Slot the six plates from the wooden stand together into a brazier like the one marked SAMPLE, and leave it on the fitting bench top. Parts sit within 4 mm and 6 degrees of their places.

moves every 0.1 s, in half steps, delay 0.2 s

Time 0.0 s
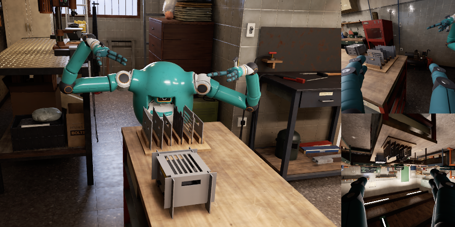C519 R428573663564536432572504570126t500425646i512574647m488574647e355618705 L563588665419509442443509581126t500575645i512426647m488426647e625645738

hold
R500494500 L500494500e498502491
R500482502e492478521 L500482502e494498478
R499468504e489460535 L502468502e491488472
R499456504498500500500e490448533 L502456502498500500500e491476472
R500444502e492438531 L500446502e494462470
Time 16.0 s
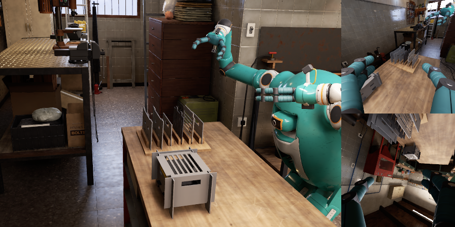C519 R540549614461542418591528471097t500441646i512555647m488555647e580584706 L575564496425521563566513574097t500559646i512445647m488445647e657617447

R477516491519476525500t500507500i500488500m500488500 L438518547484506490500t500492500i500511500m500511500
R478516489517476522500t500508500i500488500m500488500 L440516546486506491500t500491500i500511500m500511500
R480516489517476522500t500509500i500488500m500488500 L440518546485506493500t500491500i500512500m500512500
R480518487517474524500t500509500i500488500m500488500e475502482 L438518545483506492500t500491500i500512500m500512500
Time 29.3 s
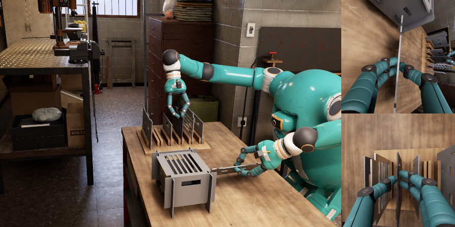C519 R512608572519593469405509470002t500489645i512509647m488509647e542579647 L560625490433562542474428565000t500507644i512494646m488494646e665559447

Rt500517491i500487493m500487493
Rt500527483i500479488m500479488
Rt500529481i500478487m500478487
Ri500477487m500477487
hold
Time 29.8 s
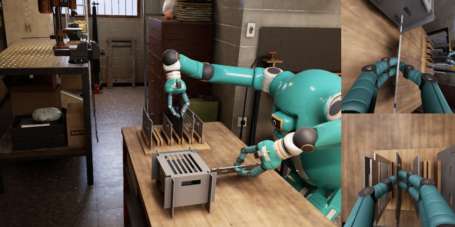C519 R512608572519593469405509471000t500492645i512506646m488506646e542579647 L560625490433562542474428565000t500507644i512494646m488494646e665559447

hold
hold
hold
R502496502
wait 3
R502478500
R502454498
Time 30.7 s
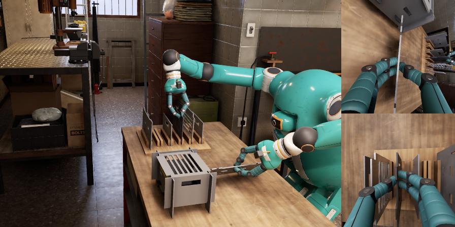C519 R512608573518593469405509471000t500492644i512506646m488506646e542579648 L560625490433562542474428565000t500507644i512494646m488494646e665558447

R506432493499500504500
R507420489499502506500
R508406481498504510500
R510400474497506512500
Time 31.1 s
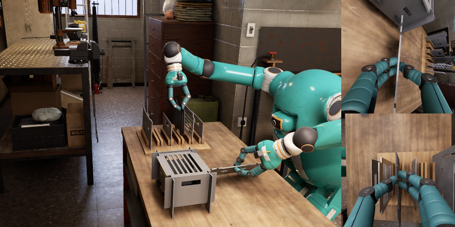C519 R512598572517593469405507471000t500492644i512506646m488506646e542575646 L560625490433562542474428565000t500507644i512494646m488494646e665558447

R515402462497510514500
R518410455497516514500
R522436448498526510500
R528462439499532504500 L502498502
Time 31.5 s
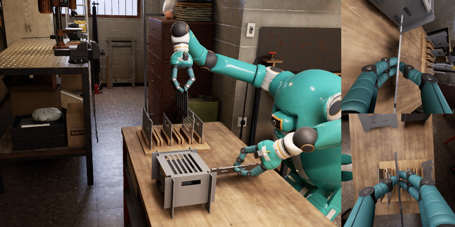C519 R515578565507594466403498476000t500493644i512506646m488506646e544563640 L560625490433562542474428565000t500507644i512494646m488494646e665558447

R529484437498536500500
R528496439498536500500
R530502441498536498500 L500498500
R532500442498536498500
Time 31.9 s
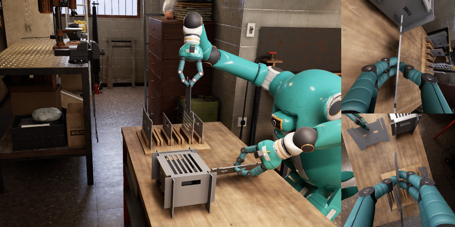C519 R520571552496593465400496500000t500493644i512506646m488506646e546557632 L560625490433562542474428565000t500507644i512494646m488494646e665558447

R531502444498538498500
R529504445498538500500
R530506449498536500500
R530508451498536498500
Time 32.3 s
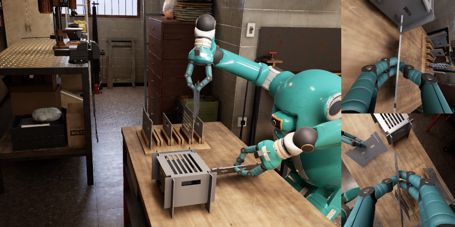C519 R526572540488593466404498528000t500493644i512506646m488506646e547554624 L560625490433562542474428565000t500507644i512494646m488494646e665558447

R529510453498536498500
R529510455498536498500
R530512458498536498500
R532514458498536498500
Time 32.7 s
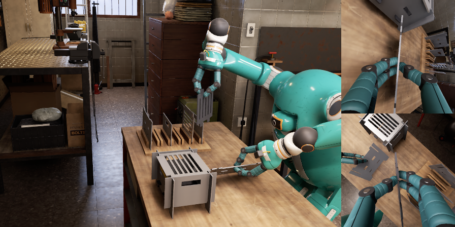C519 R532574529481593469415500552000t500493644i512506646m488506646e550552615 L560625490433562542474428565000t500507644i512494646m488494646e665558447

R530516460498536500500
R530516460498536500500
R530514460497536497500
R530516460498536498500
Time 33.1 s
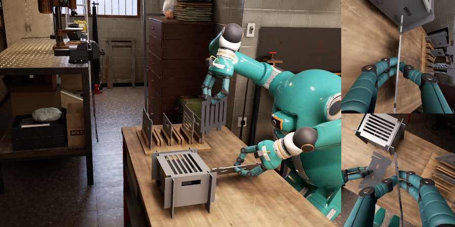C519 R538578520474593475432501573000t500493644i512506646m488506646e554551606 L560625490433562542474428565000t500507644i512494646m488494646e665558447

R530514460498536498500
R530518460498536498500
R527530461498532498500 Lm500525485
R525546463498526498500
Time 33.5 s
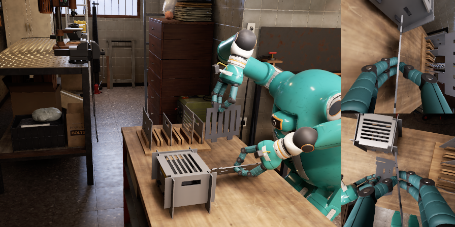C519 R545582512470594481454503589000t500493644i512506646m488506646e560550595 L560625490433562542474428565000t500507644i512494646m488494646e665558447

R517558469498516500500
R511558478
R507552485
R507538489
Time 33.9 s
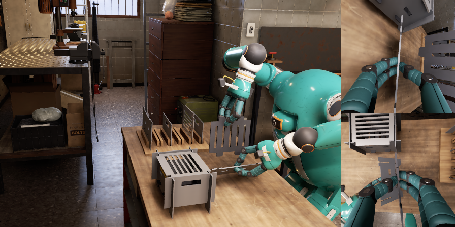C519 R549592504468594486469504595000t500493644i512506646m488506646e565554586 L560625490433562542474428565000t500507644i512494646m488494646e665558447

R501520494
hold
Rt500527483m500476486
R502498502500500498500
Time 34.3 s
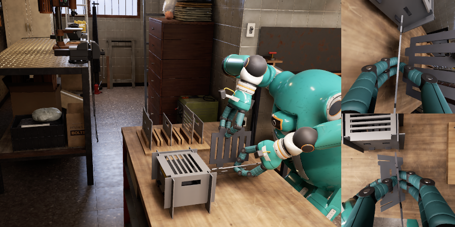C519 R550599502468594485469504595000t500493644i512506646m488506646e565559584 L560625490433562542474428565000t500508644i512494646m488494646e665558447

hold
R502500500
R502508500501504494500
R502520500504506491500
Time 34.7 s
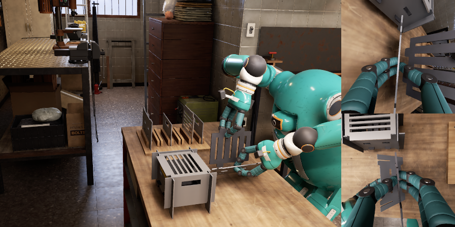C519 R550600502469594485469504595000t500493644i512506646m488506646e565559584 L560625490433562542474428565000t500507644i512494646m488494646e665558447

R502522500504504491500
R502518500501502496500
R500514502497502497500
R498512510491500496500
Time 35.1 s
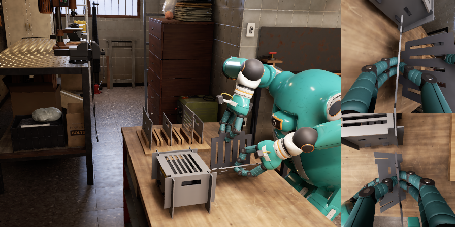C519 R550604502474596488472504596000t500493644i512506646m488506646e565561583 L560625490433562542474428565000t500507644i512494646m488494646e665558447

R493510523483500494500
R489510532476502490500
R488514536468502489500
R488516536466500488500
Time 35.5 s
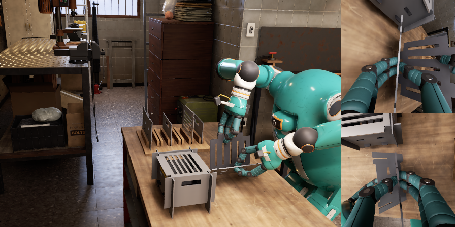C519 R549606505476595480473513595000t500493644i512506646m488506646e560563588 L560625490433562542474428565000t500507644i512494646m488494646e665558447

R488518534466500486500
R490520533466500486500
R491520531466500488500
R491516529468500489500e477548581
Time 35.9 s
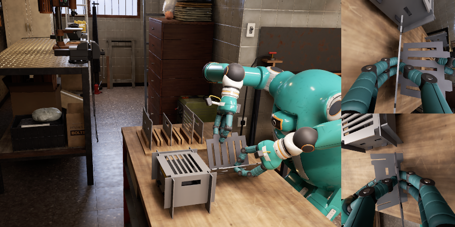C519 R547609512484589457476539589000t500493644i512506646m488506646e548571607 L560625490433562542474428565000t500507644i512494646m488494646e665558447

R493514521476500490500e486538562
R496508516483500494500e493528541
R498504508491500496500e497516522
hold
